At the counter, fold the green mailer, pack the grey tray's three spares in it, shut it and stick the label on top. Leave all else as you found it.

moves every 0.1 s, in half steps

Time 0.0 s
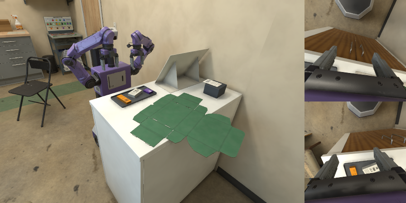C532 R431598516500600500572500570094e359585524 L474608566500600500572500570094e495584641

hold
R500498500 L500498500
R500492500e500492500 L500492500e500492500
R500484500e500484500 L500484500e500484500
R500474500e500474498 L500474500e500474500
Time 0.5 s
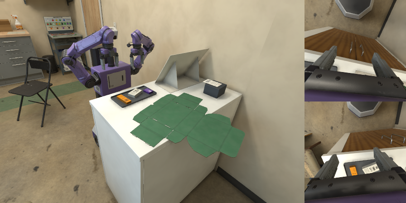C532 R431596516500600500572500570094e359584524 L474606566500600500572500570094e495583641

R500464502e500464498 L500464500e500464500
R500454500e500454498 L500456500e500454500
R500446500e500446502 L500446500e500446500
R500438500e501440506 L500438502e498442500
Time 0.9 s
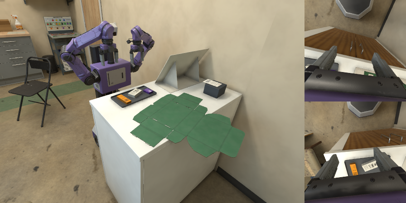C532 R431589516500600500572500570094e359577524 L474599566500600500572500570094e495577641

R500430502e503436512 L500430502e492440499
R500434502e503438510 L500434500e494442499
R500440500e501444504 L500440500e498444498
R500446500e500446498 L500446500e500446500
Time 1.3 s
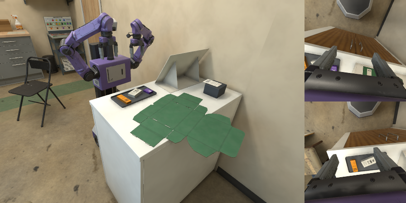C532 R431578517500600500572500570094e360567526 L474588566500600500572500570094e494567641

R500448498e500446498 L500448500e500446500
R500446500e500446500 L500446500e500446500
R498446500e498446500 L500446500e500446500
R500444500e500446500 L500444500e500446500
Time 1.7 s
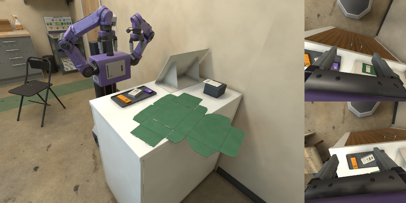C532 R431569516500600500572500570094e360558526 L474579566500600500572500570094e494558641

R500446500e500446498 L500446500e500446500
R500444500e500444502 L500444500e500446500
R500446500e500446500 L500446500e500446500
R500446500e500446500 L500446500e500446500
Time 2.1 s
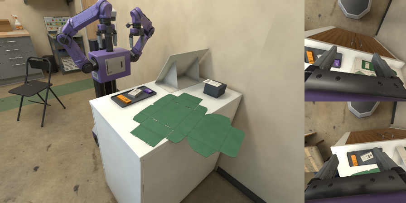C532 R431560516500600500572500570094e360549526 L474570566500600500572500570094e494549641

R500448500e500448498 L500448500e502446500
R500446500e500446500 L500446500e500446500
R500446500e500446500 L500446500e500446500
R500446502e500446500 L500446500e500446500
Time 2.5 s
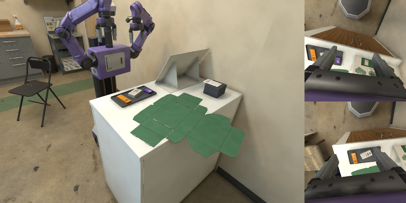C532 R431551516500600500572500570094e360540526 L474561566500600500572500570094e494540641

R500448502e498446498 L500448500e502446500
R500446502e500446498 L500446500e502444500
R500444500e500444500 L500444500e500444500
R500444500e500446498 L500446500e500444502
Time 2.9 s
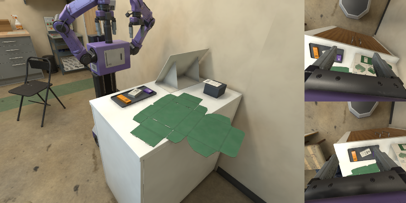C532 R431542516500600500572500570094e360531526 L474552566500600500572500570094e494531641

R500446500e500446500 L500446502e500444500
R500446500e500446500 L500446502e500446500
R500446500e500446500 L500446500e500446500
R500444500e500444502 L500444500e500446500
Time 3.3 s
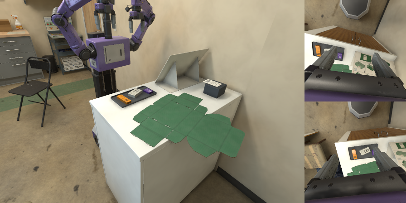C532 R431535516500600500572500570094e360522526 L474544566500600500572500570094e494522641

R500444500e500444502 L500444500e500444500
R500444500e500444500 L500444500e500446500
R500444500e500446500 L500444500e500446500
R500446500e500448498 L500446500e500446500
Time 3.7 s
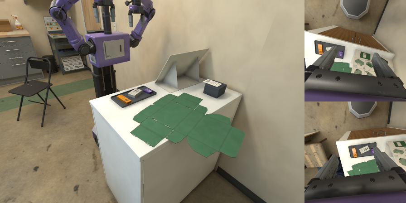C532 R431524516500600500572500570094e360513526 L474534566500600500572500570094e494513641

R500448500e500446498 L500446500e500446500
R500450500e498448496 L498450500e502446500
R500454500e495450491 L498454500e506448501
R498462500e495458489 L500464500e508456501
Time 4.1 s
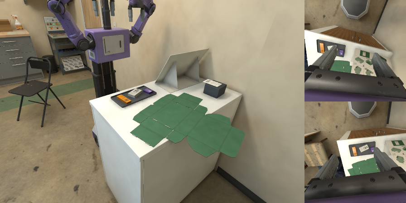C532 R431516516500600500572500570094e359505525 L474526566500600500572500570094e494504641

R500472500e495470491 L500472500e506468501
R500484500e498482496 L500482500e502480502
hold
R500496500
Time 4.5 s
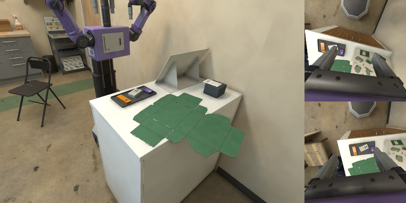C532 R431514516500600500572500570094e359501524 L474523566500600500572500570094e495500641

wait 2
B500500498
B500500490
L500500500 B500500477
B500500463
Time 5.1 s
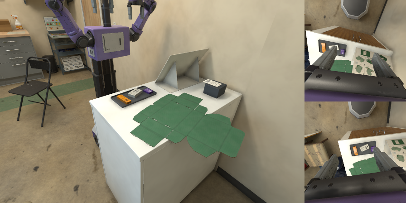C532 R429513516500600500574500568094e356500525 L473523564500600500574500568094e495500638

B500500451
R494500499 B500500441
L496498499 B500500433
R496498501 B500500427
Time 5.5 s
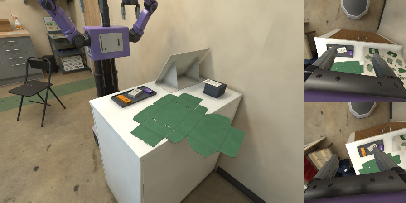C532 R412513512500600500583500555094e342501534 L463523553500600500583500555094e497500623

R498498500 B500500422
B500500419
B500500419
B500500421
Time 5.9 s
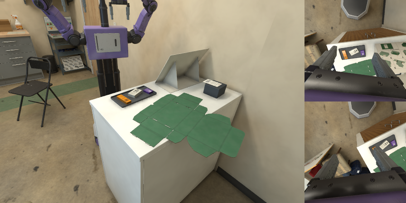C532 R387513513500600500594500535094e324500549 L446523541500600500594500535094e496500601

L500500500 B500500425
B500500431
B500500440
B500500450
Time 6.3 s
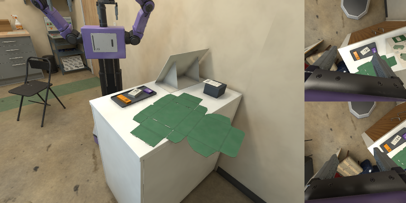C532 R366513517501600500599499515094e312500566 L430523533500600500599500516094e490500582

B500500461
R504500499 B500500473
L504500501 B500500487
R506500499 B506500497
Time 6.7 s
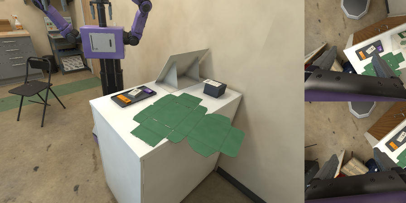C532 R358513521501600500600499507094e308501573 L423523531500600500600500507094e487500575

B519500501
R503500496 L503500496 B536500501
B549500500
B553500500
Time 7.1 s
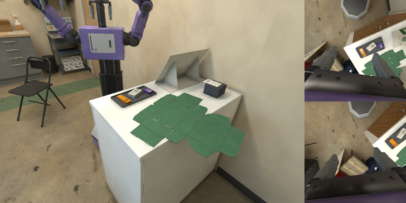C532 R360513510500600499600500507094e309500561 L424523521500600499600500507094e488500563

B549500500
B538500500
B522500500
B507500502
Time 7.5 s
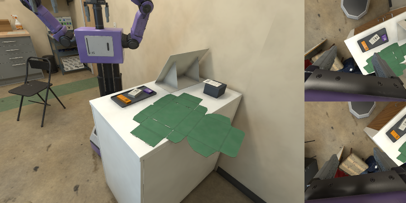C532 R361514489500600501600500507094e310500544 L425524500500600501600500507094e489500546

B499500508
B498500517
B499500526
R505502489 B500500534
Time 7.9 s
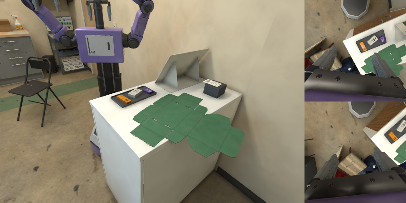C532 R364513492501600499599499511094e312500541 L428523505500600500599500511094e491500550

L505502493 B501500542
B501500550
B500500557
B499500564
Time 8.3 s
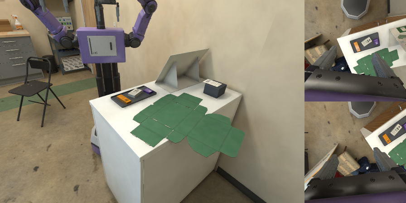C532 R379513486500600500597500525094e320500529 L440523508500600500597500525094e496500563

B500500569
R502500500 L502500500 B500500574
B500500578
B500500582
